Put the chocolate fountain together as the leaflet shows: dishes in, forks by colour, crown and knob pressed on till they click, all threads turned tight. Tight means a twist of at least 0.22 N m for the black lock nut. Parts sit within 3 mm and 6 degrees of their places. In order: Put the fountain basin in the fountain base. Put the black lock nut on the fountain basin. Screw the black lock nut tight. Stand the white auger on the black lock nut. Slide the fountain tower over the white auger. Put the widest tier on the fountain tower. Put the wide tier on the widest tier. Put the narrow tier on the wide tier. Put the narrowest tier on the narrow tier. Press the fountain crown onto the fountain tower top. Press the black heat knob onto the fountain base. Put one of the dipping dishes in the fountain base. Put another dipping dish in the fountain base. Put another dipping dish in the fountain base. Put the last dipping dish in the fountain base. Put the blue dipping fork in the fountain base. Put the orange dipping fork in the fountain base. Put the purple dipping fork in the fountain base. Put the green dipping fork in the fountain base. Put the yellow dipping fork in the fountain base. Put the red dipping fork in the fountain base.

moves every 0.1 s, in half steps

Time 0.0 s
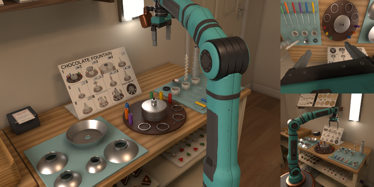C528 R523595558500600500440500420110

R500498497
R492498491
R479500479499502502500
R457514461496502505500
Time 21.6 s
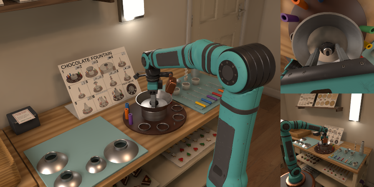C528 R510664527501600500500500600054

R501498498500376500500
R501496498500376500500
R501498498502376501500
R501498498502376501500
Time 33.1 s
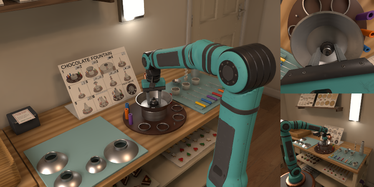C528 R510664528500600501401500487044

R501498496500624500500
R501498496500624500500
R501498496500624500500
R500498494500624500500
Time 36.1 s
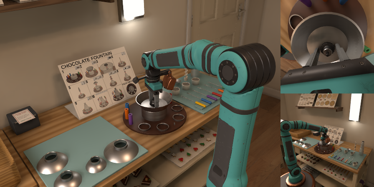C528 R510665527501600500454500589054

R501498498500376500500
R500496497500376500500
R500498497500376500500
R501498498502376501500
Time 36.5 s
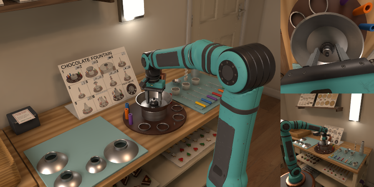C528 R510665527501600500405501531054

R501498498502378501500
R501496498499378502500
R500498497500378500500
R501498498500376500500
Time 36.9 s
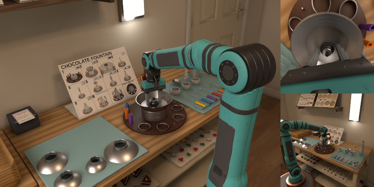C528 R510665527500600500410500456054

R501498498500376500500
R501496498499376502500
R500498497499376502500
R500498497499376502500
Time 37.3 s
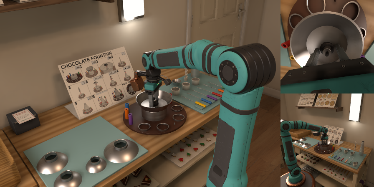C528 R510665527500600500467500405054

R501498498500376500500
R501498498500378500500
R501498498500380500500
R500498497500394500500
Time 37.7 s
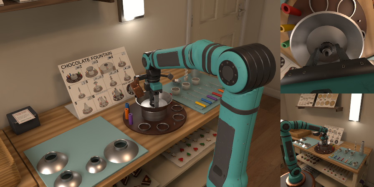C528 R510665527500600500534500406054

R501498498500414500500
R501498498500448500500
R501498498500476500500
hold
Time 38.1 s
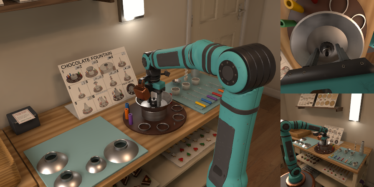C528 R510665527500600500574500433054

hold
hold
R500496497500500500480
hold
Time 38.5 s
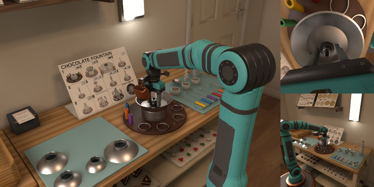C528 R510665527500600500575500433045

hold
hold
R501498498500514500500
R501498498500536500500
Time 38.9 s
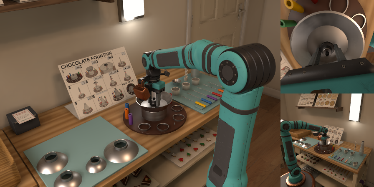C528 R510665527500600500571500430044

R501498498500566500500
R501498498500594500500
R501498498500614500500
R501498498500622500500
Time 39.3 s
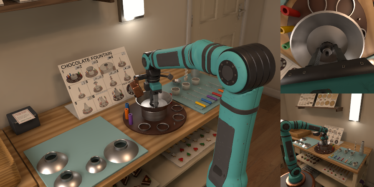C528 R510665527500600500520500402044

R503498497500624500500
R503498497500624500500
R501498496500626500500
R501498496500626500500
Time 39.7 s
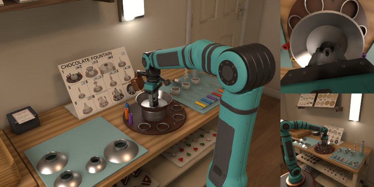C528 R510665528500600500445500416044

R501498496500624500500
R501498496500624500500
R501498496500624500500
R501498496500624500500
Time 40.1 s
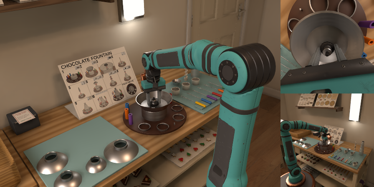C528 R510665528500600501405500469044

R501498496500624500500
R501498496500624500500
R501498496500626500500
R500498494500626500500
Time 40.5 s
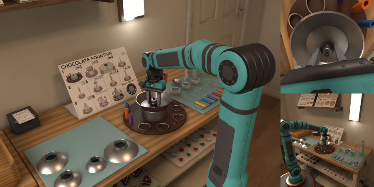C528 R510665528500600500416500554044

R500498494500624500500
R500498494500624500500
R500498494500614500500
R498498496500598500500
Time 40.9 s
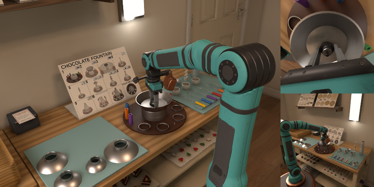C528 R510665527501600500475500597044

R498498496500576500500
R498496496500552500500
R498496496500536500500
R498496496500528500500
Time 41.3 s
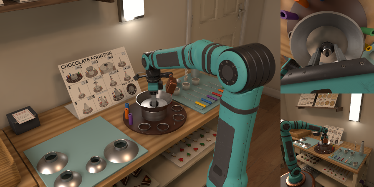C528 R510665527501600500508500600044

R498496496500528500500
R498496496500528500500
R498496496500528500500
R498496496502528501500
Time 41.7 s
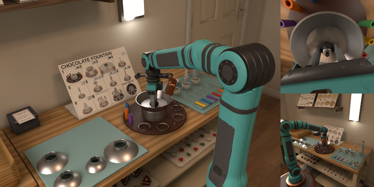C528 R510665527501600500524500597044

R500496497502522501500
R500496497499514502500
hold
hold
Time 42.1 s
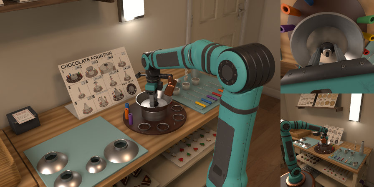C528 R510665527501600500532500595043

hold
R501496496500506500500
R501496496500510500500
R501496496500510500500
hold
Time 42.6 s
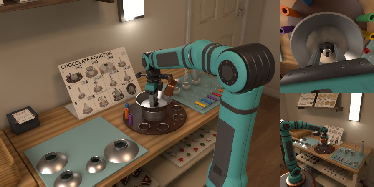C528 R510665527501600500535500594043

hold
hold
R500496497500500500512
hold
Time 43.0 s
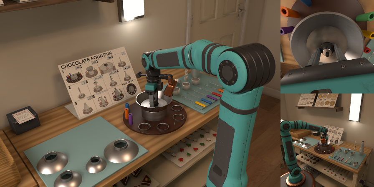C528 R510665527501600500537500593054

hold
hold
R501486498
R501464498
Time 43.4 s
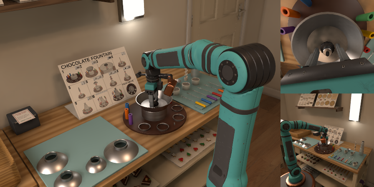C528 R510664527501600500537500593055

R510434504500498500500
R521404513500496500500
R539394531500494500485
R555400553500494500500
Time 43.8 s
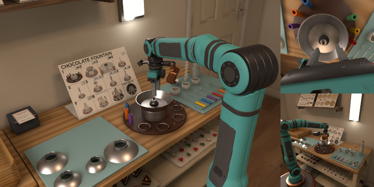C528 R514648531500600500534500594041

R569418573500494500500
R577436588500492500500
R579450598500492500500
R578462605500492500500
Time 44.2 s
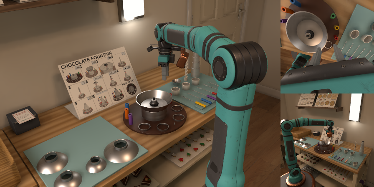C528 R527636547500600499530501595040

R576472611501492498500
R573480614501490498500
R571484614501490498500
R568486617500490500500
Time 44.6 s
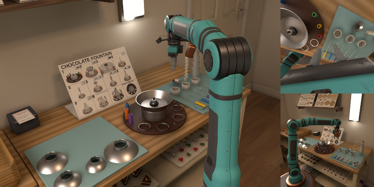C528 R540633567500600499524501597040

R567490619501492498500
R563492620503492500500
R558494622503492500500
R556496622502492501500
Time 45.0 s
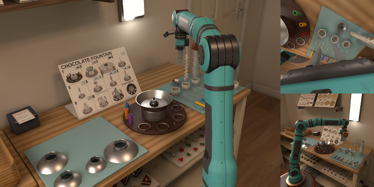C528 R551631589500600500519500598040

R554498624500492500500
R553500625501492498500
R550502623501492498500
R544504617
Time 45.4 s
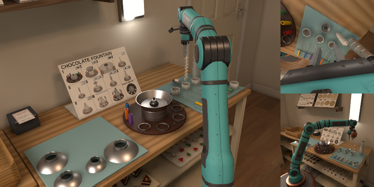C528 R561632612500600499514501599040

R537506601503496500500
R527510576503496500500
R516508546
R509504521
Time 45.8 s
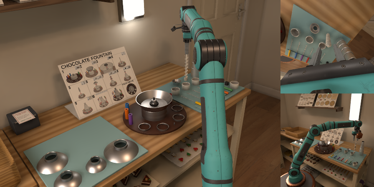C528 R565633625500600500512500599040

R503498505500500500500
hold
hold
hold
R500516497
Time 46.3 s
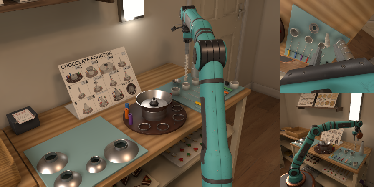C528 R565633625500600500512500599040

R500534497
R500554497
R500560497
R500556497
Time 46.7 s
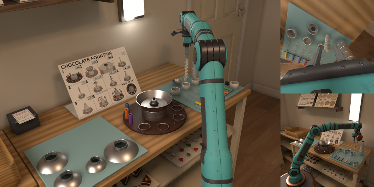C528 R565642626500600500512500599040

R501546496
R503528497
R501512498
hold
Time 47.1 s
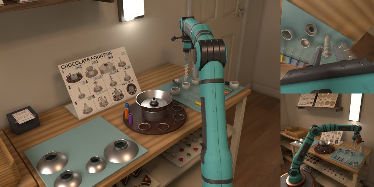C528 R565649625500600500512500599040

R500498497
R500496497500500500472
hold
hold
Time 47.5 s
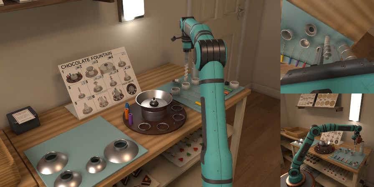C528 R565649626500600500512500599022

hold
R501486496
R501464496
R496440489
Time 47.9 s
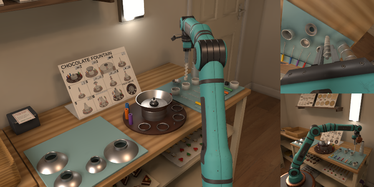C528 R565648625500600500512500599021

R487424475
R472424450500502500500
R457432421
R446442400500504500500
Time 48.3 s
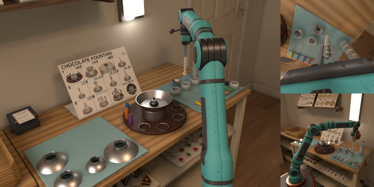C528 R561635618500600500513500599021

R440454390
R439462387500504500500
R438468385500504500500
R436472384
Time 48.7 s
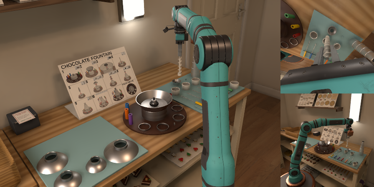C528 R550628598500600500516500599021

R436476384499504502500
R436478384499504502500
R436480384499504502500
R435480383500504500500
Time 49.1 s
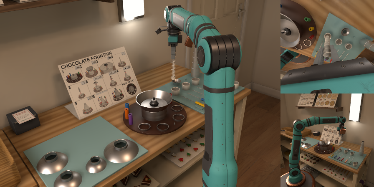C528 R538624578500600500518500598021

R436482381500504500500
R436484381500504500500
R438486383499504502500
R436486384499504502500
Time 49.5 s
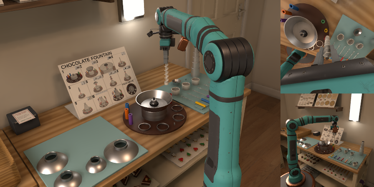C528 R527622557501600501521499598021

R435488383
R436490384499502502500
R440494390499502502500
R449498406
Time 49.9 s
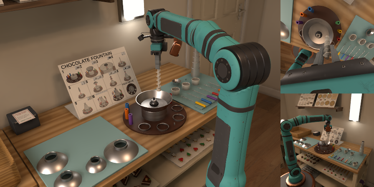C528 R515620537500600501522499597021

R461504429499502502500
R475504455
hold
R497500492500500500500
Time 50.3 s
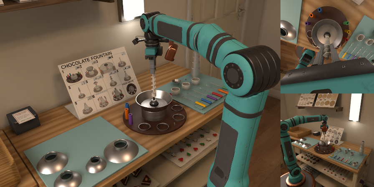C528 R510621527500600500523500597021

hold
R501498498
hold
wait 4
R501500498
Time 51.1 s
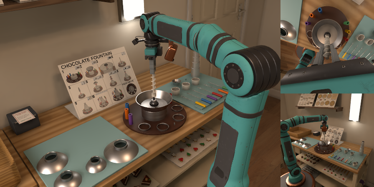C528 R510621527500600500523500597021

R501504498
R501508498
R501512498
R501512498
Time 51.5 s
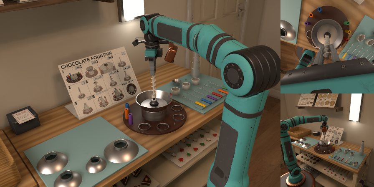C528 R510623527500600500523500597021

R501512498
R500510497
R501512498500500500500
R501510498
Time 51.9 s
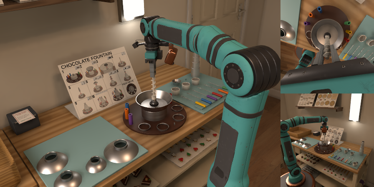C528 R510626527500600500523500597021

R501506498
hold
hold
hold
R500498497500500500513
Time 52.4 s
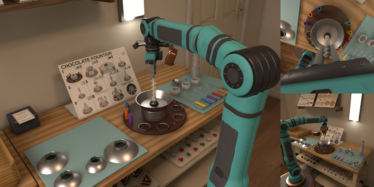C528 R510627527500600500523500597021

hold
hold
R501498498
R501486498
R501466498
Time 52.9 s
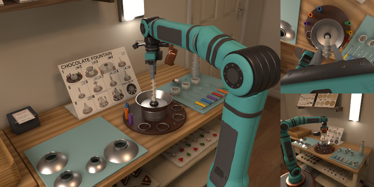C528 R510627527500600500523500597034

R501440498
R501418498
R513416509
R533428526500498500500
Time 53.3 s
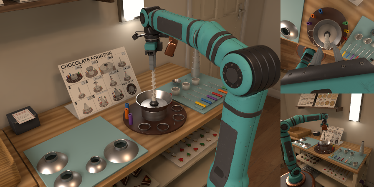C528 R510614528500600500523500597034

R556450548500498500516
R575472570500498500500
R585490585500498500500
R586500593
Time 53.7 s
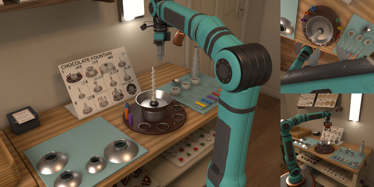C528 R522608539499600499522501598050

R585506597501498498500
R582510600501496498500
R580514601
R578516602501496498500
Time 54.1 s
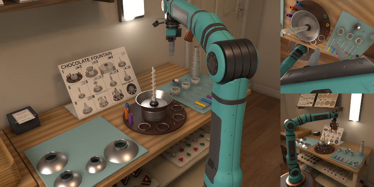C528 R537609557499600499520501598050

R575518602
R573518603501498498500
R570518606501498498500
R569518607501496498500
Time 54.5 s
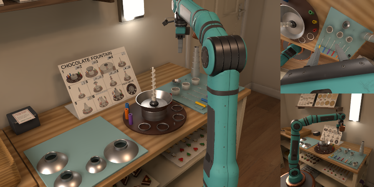C528 R550613576500600499518501598050

R566520607
R566520607503496500500
R563520607
R562520609501496498500
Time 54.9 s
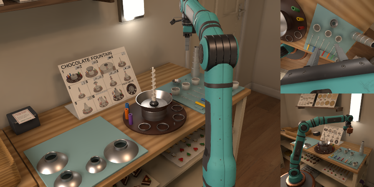C528 R562617596499600500516500599050

R560520610
R558522611
R558522611502498501500
R555522611
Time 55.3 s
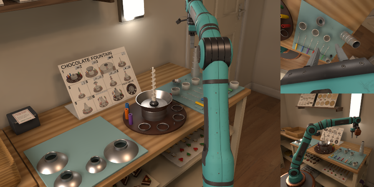C528 R571620614500600499515501599050

R555522608503496500500
R549522603
R539520587501498498500
R529518565
